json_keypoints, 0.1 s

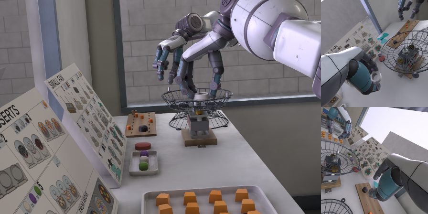R 766 -257 183, 20 27 -94, 57 75 34, 18, tips 21 31 153, 23 85 154, 9 54 93. L 655 91 186, 0 -1 -100, -94 33 0, 34, tips 21 -30 153, 34 -84 155, 9 -85 154. Base. Camera 707 1263 386, 5 -98 -20, -100 -4 -5
{"right": {"points": [742.2, -289.5, 296.5, 755.1, -271.5, 177.0, 777.0, -242.6, 189.9], "thumb": [21.3, 30.7, 153.4], "index": [23.0, 85.2, 154.3], "middle": [8.8, 54.0, 93.0]}, "left": {"points": [655.6, 91.7, 305.5, 630.2, 100.0, 185.5, 680.7, 82.0, 185.5], "thumb": [20.8, -30.3, 153.2], "index": [33.9, -84.1, 154.8], "middle": [8.8, -84.5, 154.2]}, "base": [0.0, 0.0, 0.000]}

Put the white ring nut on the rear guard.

{"right": {"points": [742.3, -289.7, 296.1, 755.2, -271.7, 176.6, 777.3, -242.6, 189.6], "thumb": [21.5, 30.0, 153.4], "index": [22.9, 85.1, 154.2], "middle": [8.8, 54.1, 93.2]}, "left": {"points": [656.3, 34.1, 317.5, 638.7, 38.8, 197.3, 675.9, 27.8, 197.7], "thumb": [22.6, -52.1, 147.3], "index": [32.3, -72.3, 151.8], "middle": [8.1, -74.6, 151.0]}, "base": [-0.1, 0.0, 0.000]}
